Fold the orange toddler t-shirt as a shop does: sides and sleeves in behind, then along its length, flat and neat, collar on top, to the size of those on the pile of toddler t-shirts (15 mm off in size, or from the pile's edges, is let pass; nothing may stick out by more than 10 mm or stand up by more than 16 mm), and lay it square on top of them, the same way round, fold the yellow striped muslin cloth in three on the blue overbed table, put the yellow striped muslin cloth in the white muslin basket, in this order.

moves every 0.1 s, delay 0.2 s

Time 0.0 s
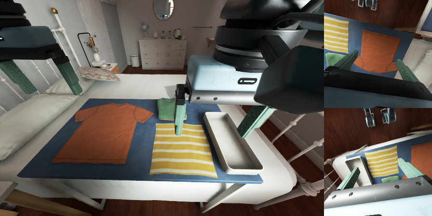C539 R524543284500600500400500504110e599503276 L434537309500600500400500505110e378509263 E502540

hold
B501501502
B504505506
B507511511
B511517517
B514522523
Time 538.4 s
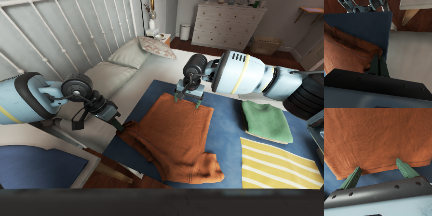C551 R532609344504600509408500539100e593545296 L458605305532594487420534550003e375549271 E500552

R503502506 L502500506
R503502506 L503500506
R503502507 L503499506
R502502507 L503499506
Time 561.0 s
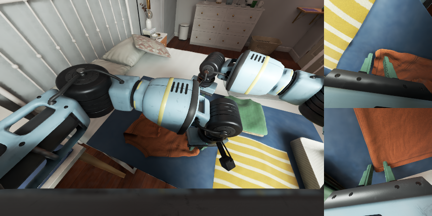C551 R546609351501599515411494546030e603547291 L534609286497600502400497498031e460544297 E500552

R500504501500500500497 L499502500500500500497
R499503501
L498502500500500500497
R498503502500500500497
R497503502 L498502500500500500497
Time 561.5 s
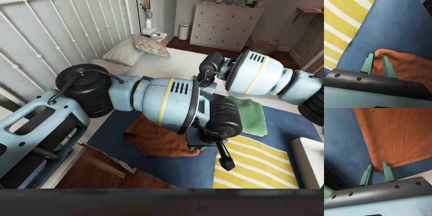C551 R546609351501599515412494546028e602547292 L534609286497600502400497498025e460544297 E500552

R497503502500500501497 L497502501
L497503501500500500497
R498502501500500500497 L497502501
R497503501 L497502501500499500497
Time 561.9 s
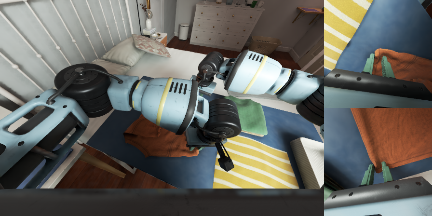C551 R546609352501599514412494546023e602547292 L533609286497600502400497498019e459543297 E500552

R498503501500500500497 L497503501
R499503501 L497503501500500500497
R499503501500500500497
R498503501 L498502501500500500497
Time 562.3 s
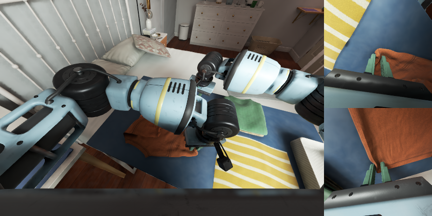C551 R545609352500599515412493546017e601547292 L532609286497600502400497497013e458543298 E500552

R499504501500500500497 L497502500
R499504501 L498503500500500500497
R500503500500500499497
hold
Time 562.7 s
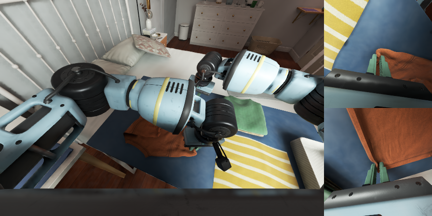C551 R544609353500599515412493546011e601547293 L532609286497600502400497497006e458543298 E500552

R500504500499500500497 L499502501
L499502501500500500497
hold
hold
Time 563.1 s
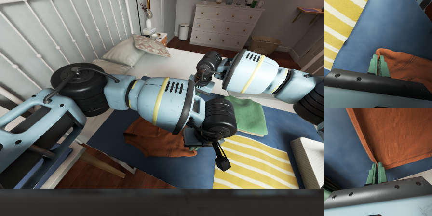C551 R544609353500599515412493546005e600547293 L531609286497600502400497497003e458543298 E500552

hold
R501504500500500499507
R501503500500500499505 L499501501500500499505
R500502500499500498500 L499497501499501499500
R500501500 L498493501499502498500
R500500500499500497500 L497490502500503497500
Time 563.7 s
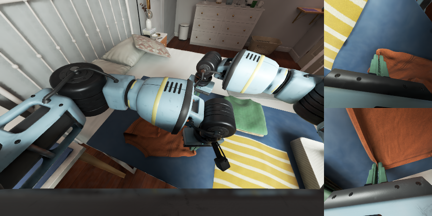C551 R544608353501599515412494546005e600547293 L531608286498600501400498498003e457543298 E500552

R499498500499500497500 L496488502500504497500
R498497501498500496500 L496486503500504497500
R498496501498500496500 L494485503500504496500
R498495501498500496500 L493484504499504496500
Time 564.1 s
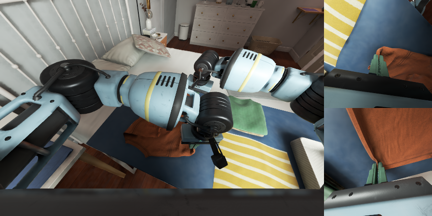C551 R544608353506599513411499546004e597546294 L530603287502600501400502503003e452541299 E500552

R498495501498500496500 L491484505499505496500
R496495501499500496500 L489484505499505495500
R496495502499500495500 L487484506500505495500
R495495502498500495500 L485483507500506495500
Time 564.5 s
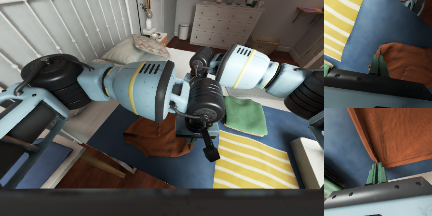C551 R542606353512599510412506546004e592544296 L526596288509600500401509510003e444539300 E500552

R495495502497500495500 L483484508499506495500
R495495503498500494500 L482485510499506494500
R494496503498500494500 L480487510499506494500
R494496503498500494500 L478488511499507494500
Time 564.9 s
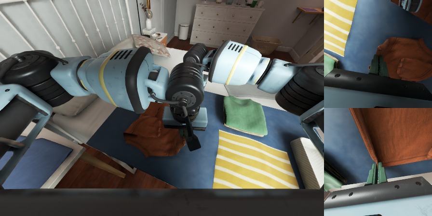C551 R540603354520598507412514546004e586543298 L519589292517598498403518519003e432538300 E500552

R493496503498500494500 L477490512499507494500
R493497503497500494500 L477493512499507494500
R493498504497500494500 L476496511500507494500
R493498504498499494500 L476498512500506494500
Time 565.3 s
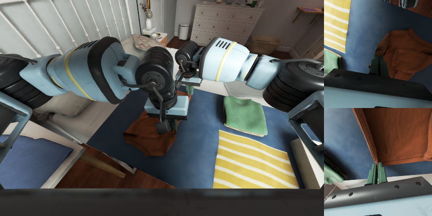C551 R538602356529596504414524545004e576541300 L509584297526596495408527528003e418540297 E500552

R493499503498499494500 L476500512499506494500e469507489
R493500503498500494500 L476503512499507494500e470508488
R494502503498500494500 L478506511499507494500
R494502503498500495500 L479509510499506494500
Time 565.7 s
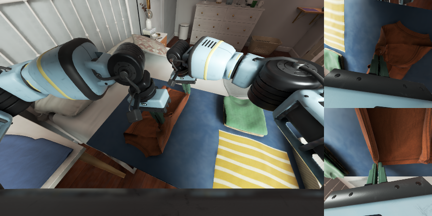C551 R535601357537593501416533544004e566541301 L498584302534593491414535537003e404543293 E500552

R495502502498500495500 L481509510500506495500
R495502502498500494500 L483511509500506495500
R496503502498500494500 L485513508500506495500
R496504502498500495500 L486514507499505495500
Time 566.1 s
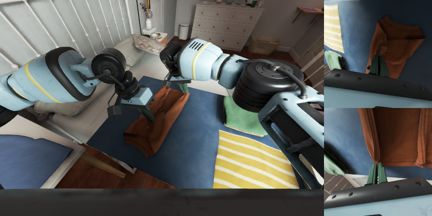C551 R532602359545589498420541543004e556543300 L490588306541590487421542545003e395549288 E500552

R497504502498500496500 L489514506499505495500
R497504501498500496500 L491514505500505495500
R498504501498500496500 L492513504500504496500
R498503501499500496500 L494513503500504496500
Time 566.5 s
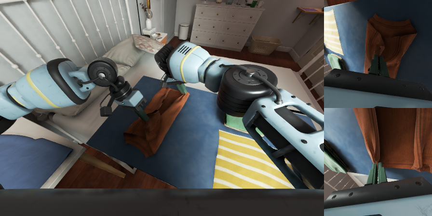C551 R531603359551586495423548542004e546546298 L485595309547587483428548550003e390554284 E500552

R498503500499500496500 L495513502500504496500
L496512502499504497500
L497510501499503497500
R501500500500500499500 L499509501500502498500
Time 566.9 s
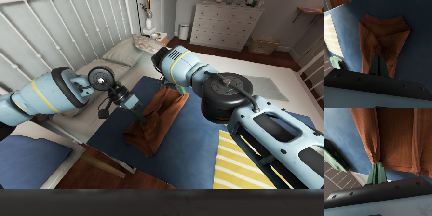C551 R530604360555583494425552541004e536549295 L482600310550584480434552554003e389559281 E500552

L499507501500502499500
L499503500500501499500
hold
hold
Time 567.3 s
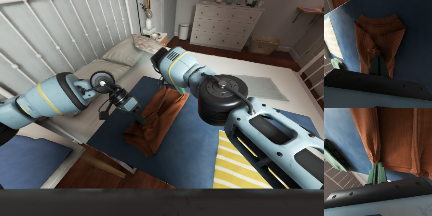C551 R530604360556583494426553541004e535549295 L482603310552583478437554556003e388561280 E500552

hold
R499498501501500503526 L499497501501500502527
R497494502502500506500 L497494502502500504500e502490504
R496493503502500506500 L496494502502501505500e500489503
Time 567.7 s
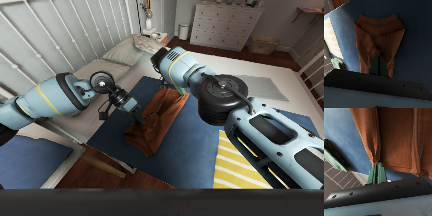C551 R530604360554584494425552541009e538548296 L482602310551583479436553556012e389560281 E500552

R493495503502500506500 L493496502502500505500
R490497504503500507500 L490498504502499505500
R489498506504500509500 L488498505501498506500
R488499506504500510500 L487498506501497508500
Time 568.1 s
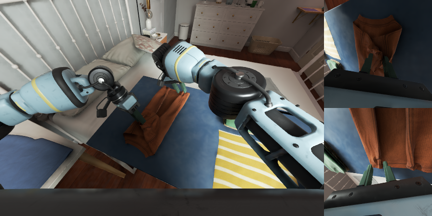C551 R527602361546589498420542543030e544545298 L479601312545588482433547557030e388556281 E500552

R489498506504500510500 L486498506502496509500
R489494506504500511500 L486497505502495510500
R490489505505500511500 L487492505502494511500
R493483503505500511500 L490485504502493512500
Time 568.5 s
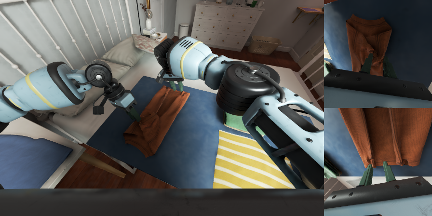C551 R522601364532595503415527545030e550543299 L473600314534593486424536554030e388553282 E500552

R498478500505500510500 L494480503503492512500
R503476497504500510500 L498477501503489512500
R505477495504500510500 L500477500502488511500
R504487497503500507500 L501485500501492507500
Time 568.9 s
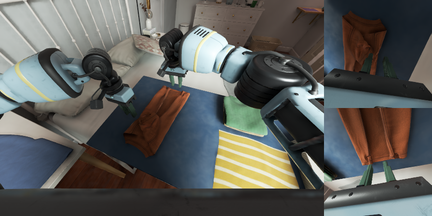C551 R521592364516598510412510546030e563538301 L470592316518598493412519544030e391545285 E500552

R502496499 L501495500
L500500500
hold
hold
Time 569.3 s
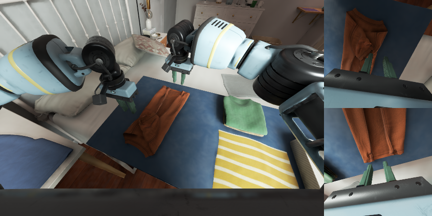C551 R522589363510599513411503546030e570536300 L470588315513599495408514538030e393542286 E500552

B501504494
B504509485
B507516474
B510522464
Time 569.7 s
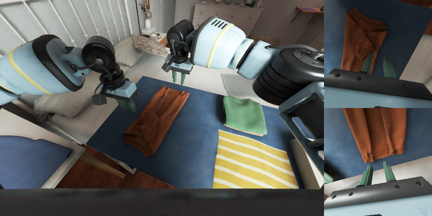C551 R522588363510599513411503546030e569536301 L470588316513599495408513538030e392542287 E500552

B512527456
B514530450
B515532445
B516533443
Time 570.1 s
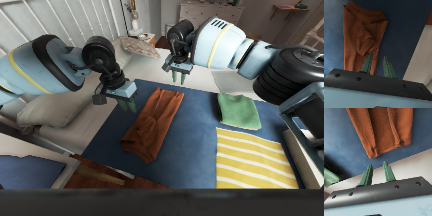C551 R522589363510599513411503546030e570536301 L470588315513599495408514538030e393542287 E500552

B516533444
B515532447
B513529451
B511525458
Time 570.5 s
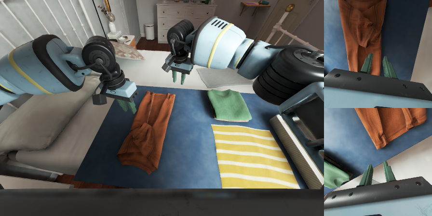C551 R522589363510599513411503546030e570536300 L470588315513599495409514538030e393542286 E500552

B509520466
B507514476
B504508486
hold
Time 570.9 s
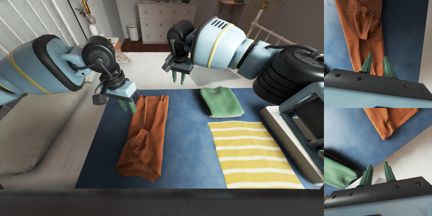C551 R522589363510599512411504546030e570536300 L470588315513599495409514538030e393542286 E500552

hold
hold
hold
hold
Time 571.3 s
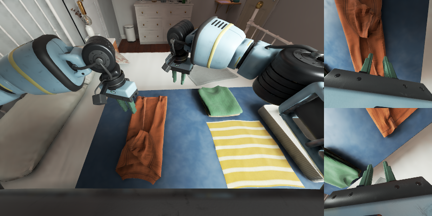C551 R522589363510599512411503546030e569536301 L470588315513599495409514538030e393542287 E500552

R499500499499502501504 L500500502499496500504
R499500497497505503500 L500500504497492501500
R499500497496506503500 L499500506496490501500
R499501497497506503500 L499500507497489501500
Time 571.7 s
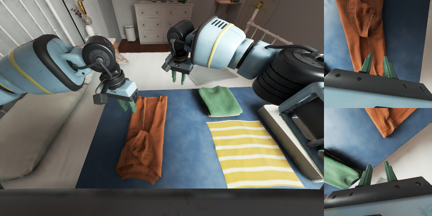C551 R521589362509599510413503549034e569536301 L470588316513599494406514532034e394542287 E500552

R498501497497507504500 L499500506497489501500
R498501497496507504500 L499500506496488502500
R498501497496508504500 L499501507495488502500
R497501496495508505500 L499501508496487501500
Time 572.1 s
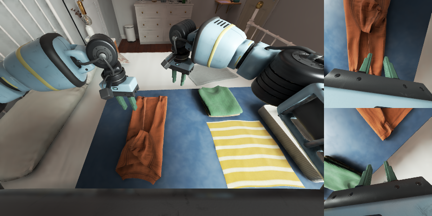C551 R521589361504600504418501558034e569537301 L469588319512599490402513515034e395542288 E500552

R498501496495508505500 L499501508496486501500
R497501496495509505500 L500501509495485502500
R497501496495509505500 L500501509495485502500
R496502496495509505500 L500501509495485502500
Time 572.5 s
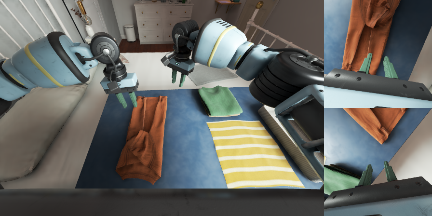C551 R520589359497600497426500568034e569539301 L469588323512598486401511493034e397542289 E500552

R496502497495510505500 L499502509495484502500
R496502497495510505500 L499502509495484501500
R495502496495510505500 L499502510495484501500
R495502496495510505500 L500502510494483502500
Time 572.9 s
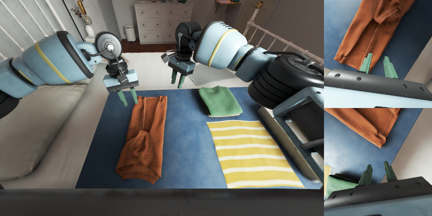C551 R518590357489599490437500578034e569541301 L469589327514597481405508469034e400543291 E500552

R495502497494510506500 L500502510494483502500
R496503497494510506500 L500502511495483502500e506497503
R495502497496510505500 L500502511495483502500
R494502497497509503500 L500502510494483502500
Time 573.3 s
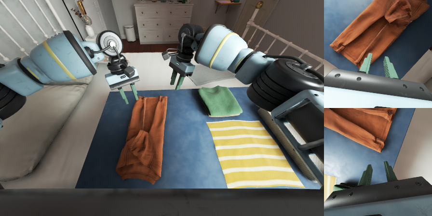C551 R516591356478596484450503586034e570543300 L469590331517596477416501446034e403542292 E500552

R494503497497508502500 L499503510495483501500
R493504498497508502500 L499503510496484500500
R494503498498508502500 L500503511497485500500
R493503497498508502500 L502504511498485499500
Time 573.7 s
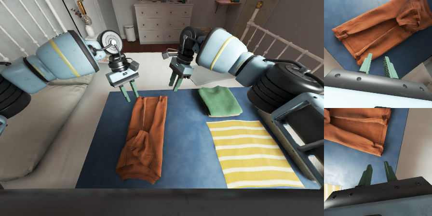C551 R513592355472595483461505592034e572545300 L468591336521594474433495426034e405543293 E500552

R493504497498508502500 L502504510498485499500
R493505498498508502500 L501505510498486499500
R493505498497508502500 L502505510498486499500
R493505498497507502500 L503505510498486499500
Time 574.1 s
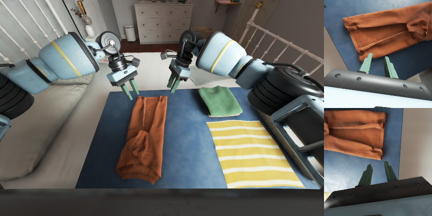C551 R510594354468593484473507596034e573547300 L469593341528593476451493413034e405545293 E500552

R492504498498507501500 L503505510498487498500
R492504498498507501500 L503506509498487498500
R493505498498507502500 L503506509498487499500
R493505499499506502500 L503506509498488499500
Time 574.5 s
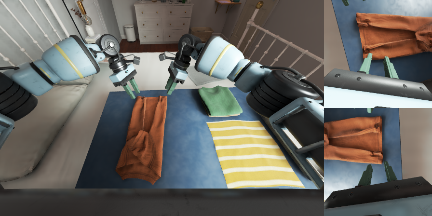C551 R507596353464592485483510598034e573549300 L470595345535591480469491405034e406547293 E500552

R494505499499506501500 L504505508498489499500
R493504499498506501500 L503505508498490499500
R493504499498506501500 L503505507499490500500
R494504499499505501500 L503505507499490500500
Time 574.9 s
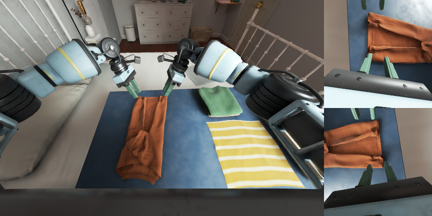C551 R504598352461591486492512599034e574551300 L471597348539590483485488402034e407548294 E500552

R494504499499504501500 L503505506499491499500
R495504500499504501500 L503505506499492499500
R497502500499503501500
hold
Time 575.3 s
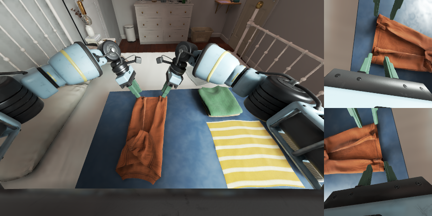C551 R501600352458590487499514599034e573552300 L473600351542590487499486401034e407549294 E500552

L500500500500500500500
hold
hold
R500502500 L500502500
R500505500 L500504501
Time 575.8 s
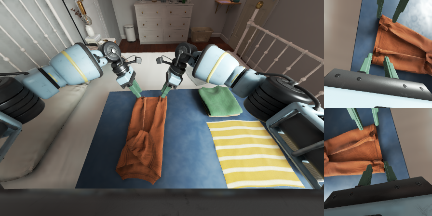C551 R501600352458590487500514599034e573553299 L473600352542590487500486401034e407550294 E500552

R500508500 L499507501
R500509501 L499508501
R500509501 L499509501
R500509500 L500509501
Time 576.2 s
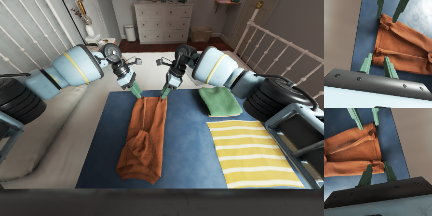C551 R501603352458590487500514599034e573554299 L473602352542590487500486401034e408551294 E500552

R500508500 L500508501
R500506500 L500506501
hold
hold
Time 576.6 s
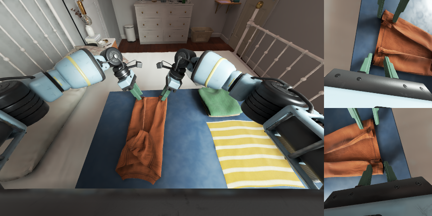C551 R501606352458590487500514599034e573556299 L472606352542590487500486401034e408552294 E500552

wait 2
L500501500
R499502500 L501502500
R499503500 L501502500
R498503500 L501502499
